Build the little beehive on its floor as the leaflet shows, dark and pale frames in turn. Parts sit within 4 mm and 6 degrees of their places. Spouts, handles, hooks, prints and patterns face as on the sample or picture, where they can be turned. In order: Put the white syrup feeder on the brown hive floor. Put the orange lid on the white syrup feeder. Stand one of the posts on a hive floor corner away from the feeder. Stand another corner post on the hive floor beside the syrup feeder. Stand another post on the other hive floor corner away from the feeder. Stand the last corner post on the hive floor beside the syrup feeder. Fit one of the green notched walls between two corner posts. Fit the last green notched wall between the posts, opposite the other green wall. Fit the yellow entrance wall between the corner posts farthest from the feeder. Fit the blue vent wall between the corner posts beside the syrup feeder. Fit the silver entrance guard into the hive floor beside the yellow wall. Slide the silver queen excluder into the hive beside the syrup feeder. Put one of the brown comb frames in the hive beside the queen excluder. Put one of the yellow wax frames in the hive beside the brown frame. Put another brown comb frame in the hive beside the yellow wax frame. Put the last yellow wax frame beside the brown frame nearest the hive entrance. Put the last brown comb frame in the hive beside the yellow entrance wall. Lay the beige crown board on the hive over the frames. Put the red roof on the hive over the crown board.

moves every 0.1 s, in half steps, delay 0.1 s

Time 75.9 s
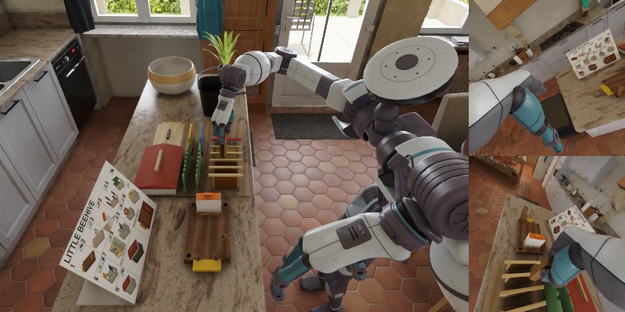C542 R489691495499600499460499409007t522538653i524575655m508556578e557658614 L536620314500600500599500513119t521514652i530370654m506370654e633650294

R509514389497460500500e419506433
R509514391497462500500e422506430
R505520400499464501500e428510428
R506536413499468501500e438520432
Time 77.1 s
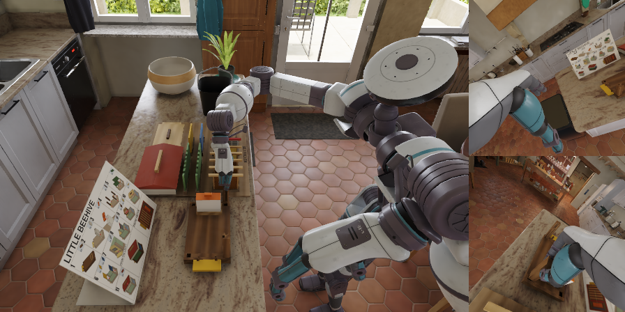C542 R491716459500600497502497400007t522538653i524575655m508556578e533670589 L536620314500600500599500513119t521514652i530370654m506370654e633650294

hold
hold
R500502497
R499506496500498497500
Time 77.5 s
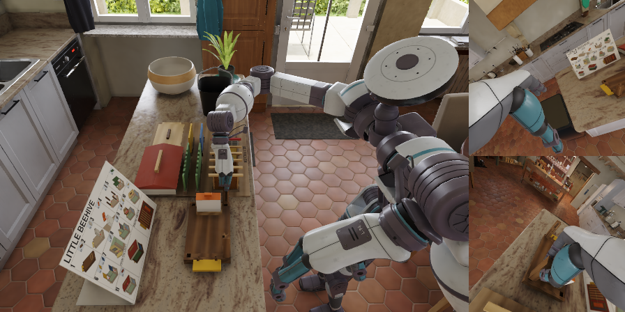C542 R491716459500600497502497400007t522538653i524575655m508556578e533670589 L536620314500600500599500513119t521514652i530370654m506370654e633650294

R499508496
R499510499
R500510500
R501510501
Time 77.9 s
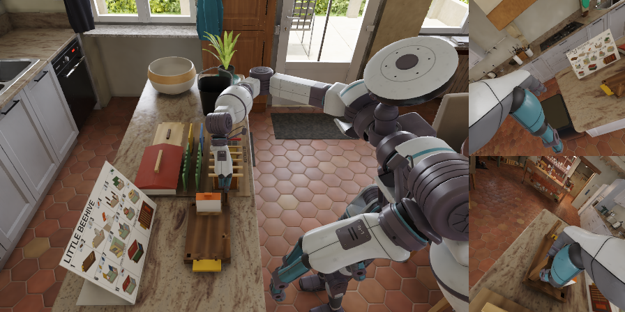C542 R491718458501600497503497400007t522538653i524575655m508556578e532671588 L536620314500600500599500513119t521514652i530370654m506370654e633650294

R501508501
R500510500
R500510500
hold
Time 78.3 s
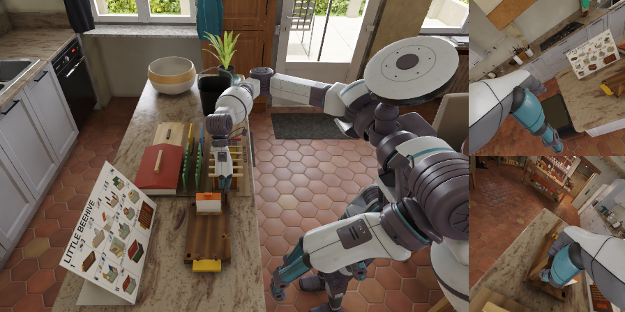C542 R491719458501600497502497400007t522538653i524576655m508556578e532671588 L536620314500600500599500513119t521514652i530370654m506370654e633650294

hold
R500512500t503526491i504473490m500499501
R501518499t504536485i506464483
R503522500t505537485i507463483
R501524501
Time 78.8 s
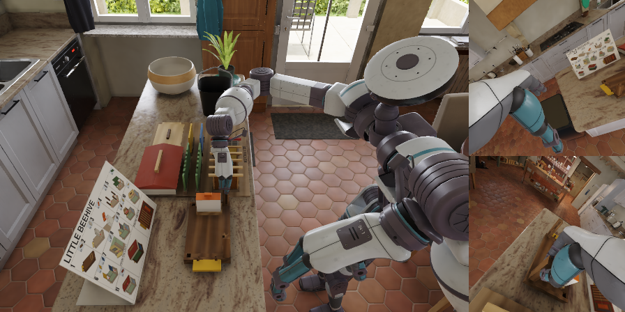C542 R492720458501600497502497400005t522540652i524575655m508555579e532672588 L536620314500600500599500513119t521514652i530370654m506370654e633650294

R500528503t505535485i506463482m500501500
R499532501
R499532501
R499532501
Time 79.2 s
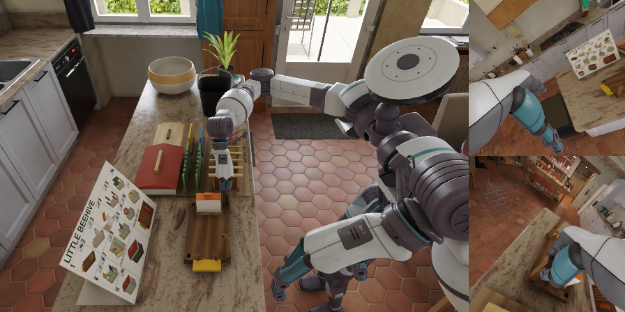C542 R492722458500600496502496400005t522540652i525575655m508556579e533673588 L536620314500600500599500513119t521514652i530370654m506370654e633650294

R501536501
R501540501
R501536501
R501532501
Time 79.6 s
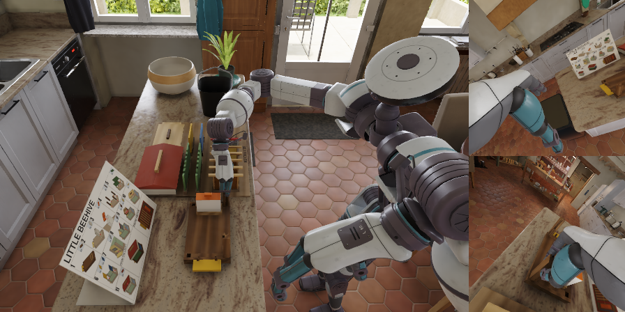C542 R492724458500600496502496400005t521540652i525575655m508556578e533674589 L537620314500600500599500513119t521514652i530370654m506370654e633650294

R501528501e500500500
R501520501e499498499
R500514503
R499508501
hold
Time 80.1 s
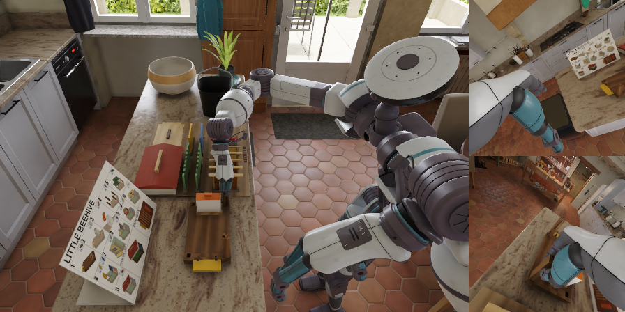C542 R492724458500600496502496400005t521540652i525575655m508556579e533673589 L536620314500600500599500513119t521514652i530370654m506370654e633650294

hold
R501508501
hold
Rt503527490i504472488
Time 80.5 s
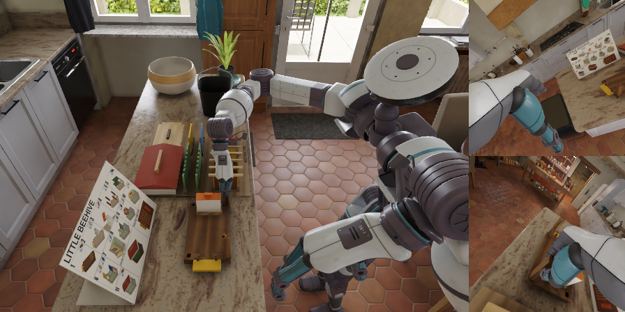C542 R492723458501600497502496400005t521540652i525575655m508556579e533673589 L536620314500600500599500513119t521514652i530370654m506370654e633650294

Rt501510498i501490497
R501506501t500499500i499500500
Ri499500500
Ri500500499
Rt500500499i500500499
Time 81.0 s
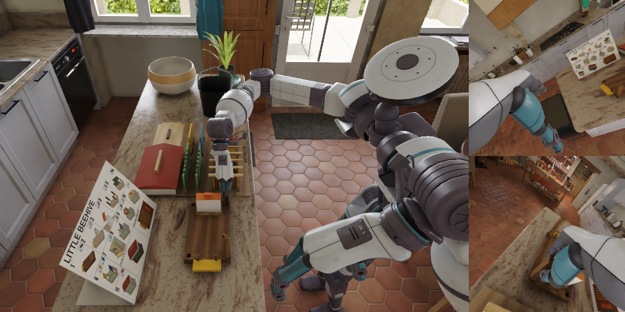C542 R492724458501600497502497400009t521537652i525577655m508556579e533673589 L536620314500600500599500513119t521514652i530370654m506370654e633650294

R500504500t500498500i500502500
Rt500493500i499506500m500498504
R500502500t500491501i498510500m500499506
R500496500t500494501i498507500m500499512
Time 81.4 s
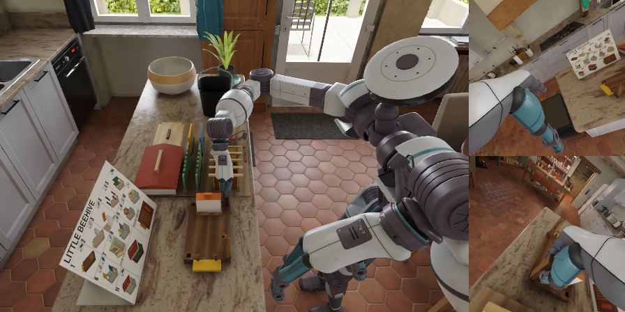C542 R492723458501600497502497400017t521531652i524584655m508555582e533673589 L536620314500600500599500513119t521514652i530370654m506370654e633650294

R500490500t500498501i499503500m500501510
R500484500m500502510
R500476500m500500506
R500470500m500499501
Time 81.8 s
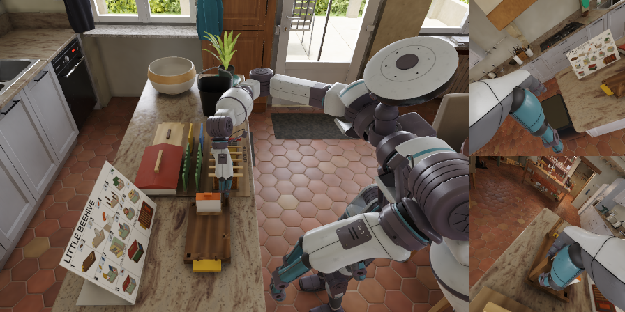C542 R492720458501600497503497400022t521529653i523587655m509555595e533672588 L536620314500600500599500513119t521514652i530370654m506370654e633650294

R500464500
R501460501
R500456506e500474503
R498462524
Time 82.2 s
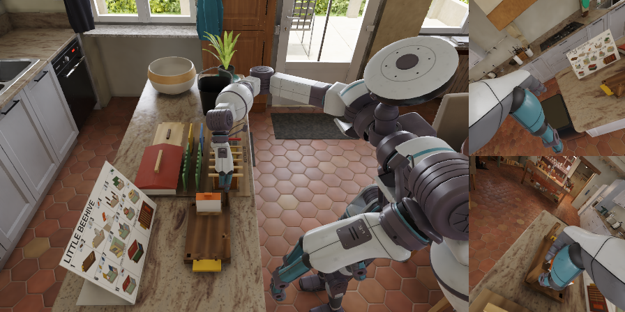C542 R492713458501600497503497400021t521529653i523587655m509554593e532670588 L536620314500600500599500513119t521514652i530370654m506370654e633650294

R497472547
R496484575
R492486595t501502500i500499500
R491490609501502499500t501505499i500496499m500500499e558492563
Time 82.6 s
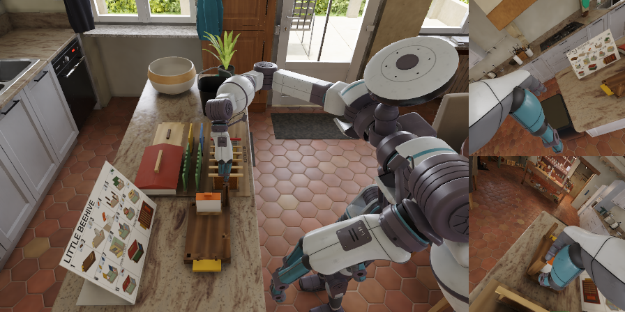C542 R491707469500600497503497400021t521529653i523587655m509554593e537667594 L536620314500600500599500513119t521514652i530370654m506370654e633650294

R491494611t500501500i500499500e560490562
R491496611503500500500e561492558
R491500611e562498552
R490496610m500500501e562496549
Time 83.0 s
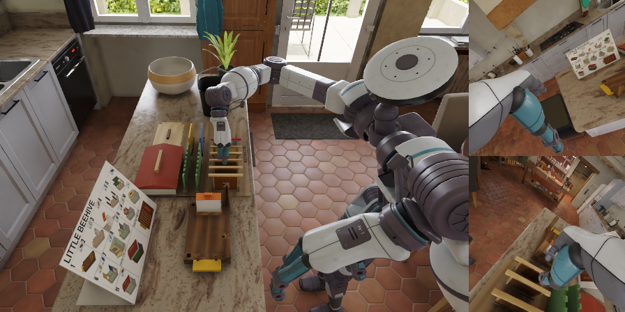C542 R489706495500600497502497400019t521531653i523585655m509554592e552666610 L536619314500600500599500513119t521514652i530370654m506370654e633649294

R493502613e560496545
R493504613503500500500
R490498613
R491500611
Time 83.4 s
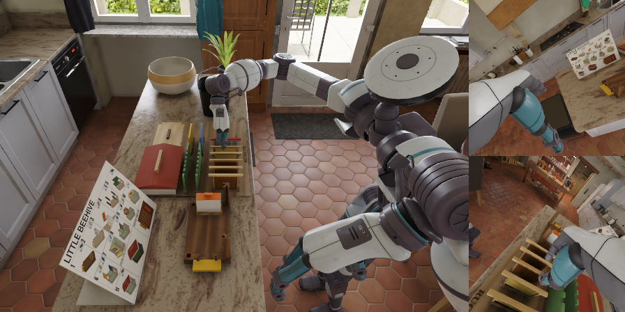C542 R487706515500600498502498400019t521531653i523585655m509554593e562665617 L536619314500600500599500513119t521514652i530370654m506370654e634649294

R491500611
R490500610504502499500
R493504610e543490523
R491508609e542490521
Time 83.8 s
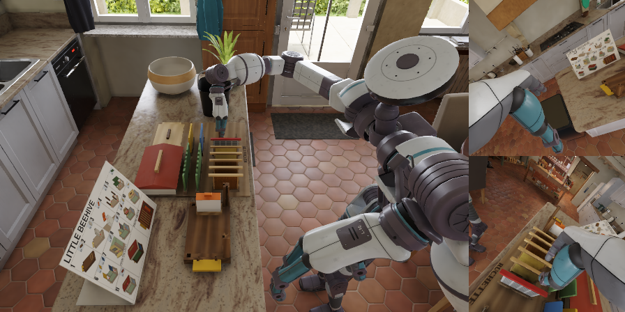C542 R485706538500600499501499400019t521531653i523585655m509554593e573665624 L536620314500600500599500513119t521514652i530370654m506370654e634649294

R493510604e535494517
R494516587e528498512
R495520565
R496524537
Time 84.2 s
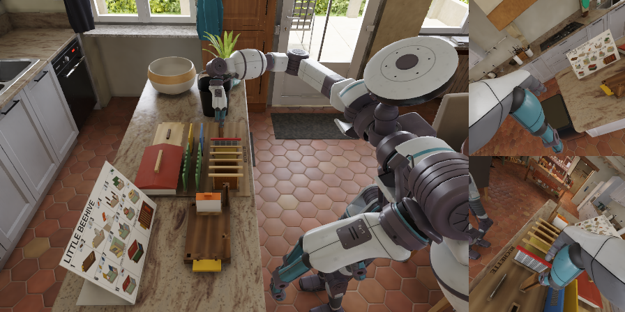C542 R484708558500600499501499400019t521531653i523585655m509554593e580664627 L536619314500600500599500513119t521514652i530370654m506370654e633650294

R497522514
R499514501
hold
hold
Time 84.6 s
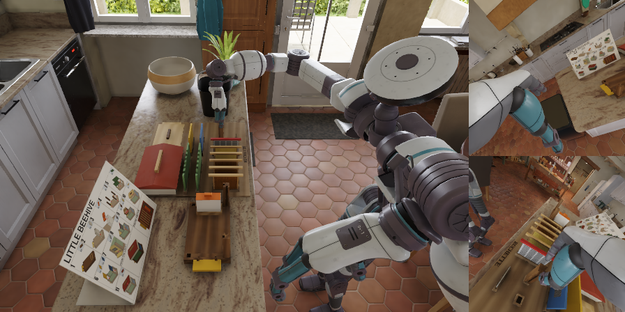C542 R483712561500600500501500400019t521531653i523585655m509554593e581664628 L536620314500600500599500513119t521514652i530370654m506370654e633650294

hold
R503512500
R503526500t500503500i500498500
R503542500t500506500i500495500
R500548500
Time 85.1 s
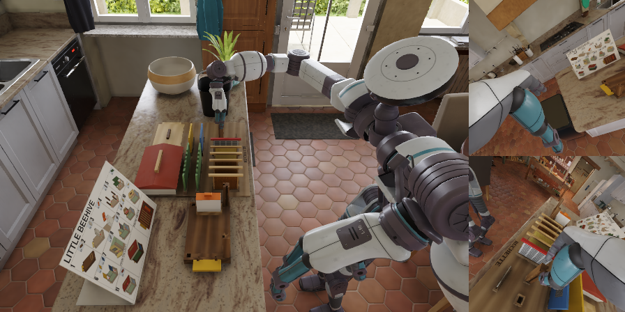C542 R484714561500600500501500400018t521531653i523585655m509554593e582665628 L536620314500600500599500513119t521514652i530370654m506370654e633650294

R500544500t500505500i500495500
R500532500t500505500i501495500
R500518500t500505500i501495500
Rt500501500i500499500
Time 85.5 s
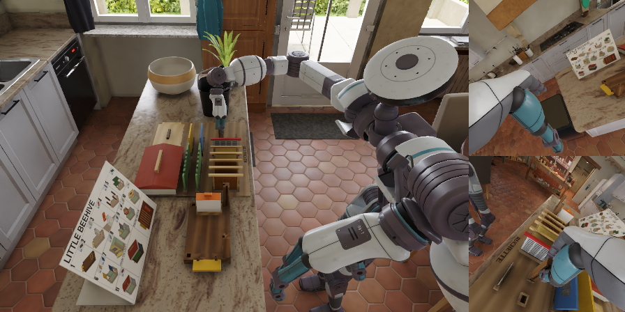C542 R484723561500600500501500400009t521538654i523579655m509554593e582666628 L536620314500600500599500513119t521514652i530370654m506370654e633650294

R500502500t501507498i501493498m500500498
Rt501514496i502487496m500499496
Rt502518494i503483494
Rm500500496
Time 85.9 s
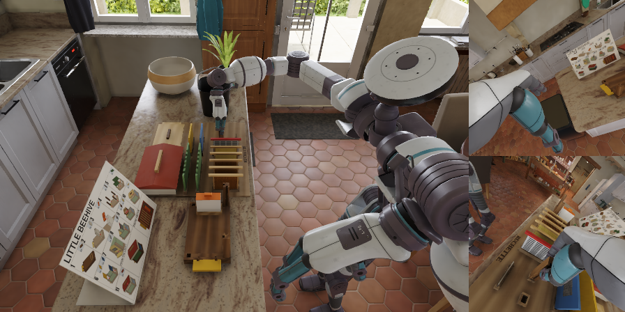C542 R484724561500600500501500400006t522539653i524578655m509554591e582667628 L536620314500600500599500513119t521514652i530370654m506370654e633650294

R500498500t502518495i503482495m500500496
R500488500i502483495m500500496
R500478500m500500496
R500462500
